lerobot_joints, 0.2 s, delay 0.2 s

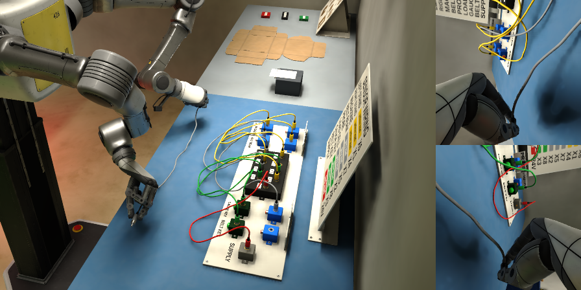R joints 91 34 -125 118 -136 97 -77, 478 -284 71, 0 -73 -69, 100 0 0, 1, tips 16 38 135, 17 62 137, 7 48 72, -11 45 64. L joints 74 53 -128 132 19 -106 102, 481 327 71, 1 73 -69, -100 1 0, 1, tips 16 -37 135, 17 -62 136, 7 -48 71, -11 -45 64. Torso joints 819. Base. Camera 908 -1108 926, -20 80 -57, 97 24 1
{"right_j1.pos": 90.5, "right_j2.pos": 34.4, "right_j3.pos": -125.2, "right_j4.pos": 118.5, "right_j5.pos": -136.3, "right_j6.pos": 96.8, "right_j7.pos": -77.3, "right_grip.pos": 1, "right_thumb_x.pos": 16.3, "right_thumb_y.pos": 37.6, "right_thumb_z.pos": 135.1, "right_index_x.pos": 17.5, "right_index_y.pos": 61.9, "right_index_z.pos": 136.5, "right_middle_x.pos": 6.7, "right_middle_y.pos": 48.1, "right_middle_z.pos": 72.0, "right_ring_x.pos": -10.9, "right_ring_y.pos": 44.9, "right_ring_z.pos": 63.7, "left_j1.pos": 74.3, "left_j2.pos": 52.7, "left_j3.pos": -127.6, "left_j4.pos": 132.5, "left_j5.pos": 19.1, "left_j6.pos": -105.9, "left_j7.pos": 101.5, "left_grip.pos": 1, "left_thumb_x.pos": 16.3, "left_thumb_y.pos": -37.4, "left_thumb_z.pos": 134.7, "left_index_x.pos": 17.0, "left_index_y.pos": -62.1, "left_index_z.pos": 136.4, "left_middle_x.pos": 7.1, "left_middle_y.pos": -48.0, "left_middle_z.pos": 71.2, "left_ring_x.pos": -10.8, "left_ring_y.pos": -45.5, "left_ring_z.pos": 63.8, "t1.pos": 819.5, "forward.pos": 0.0, "left.pos": 0.0, "turn_left.pos": 0.0}

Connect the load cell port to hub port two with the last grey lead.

{"right_j1.pos": 98.4, "right_j2.pos": 42.3, "right_j3.pos": -121.3, "right_j4.pos": 117.9, "right_j5.pos": -132.2, "right_j6.pos": 89.5, "right_j7.pos": -82.3, "right_grip.pos": 0, "right_thumb_x.pos": 18.4, "right_thumb_y.pos": 45.8, "right_thumb_z.pos": 132.9, "right_index_x.pos": 18.7, "right_index_y.pos": 53.0, "right_index_z.pos": 133.7, "right_middle_x.pos": 6.7, "right_middle_y.pos": 48.1, "right_middle_z.pos": 72.1, "right_ring_x.pos": -10.9, "right_ring_y.pos": 44.9, "right_ring_z.pos": 63.2, "left_j1.pos": 82.8, "left_j2.pos": 56.1, "left_j3.pos": -120.5, "left_j4.pos": 134.0, "left_j5.pos": 27.3, "left_j6.pos": -97.5, "left_j7.pos": 96.0, "left_grip.pos": 0, "left_thumb_x.pos": 17.3, "left_thumb_y.pos": -44.4, "left_thumb_z.pos": 132.9, "left_index_x.pos": 18.0, "left_index_y.pos": -54.7, "left_index_z.pos": 134.3, "left_middle_x.pos": 6.6, "left_middle_y.pos": -48.0, "left_middle_z.pos": 70.8, "left_ring_x.pos": -10.8, "left_ring_y.pos": -45.5, "left_ring_z.pos": 63.3, "t1.pos": 815.6, "forward.pos": 0.0, "left.pos": 0.0, "turn_left.pos": 0.0}
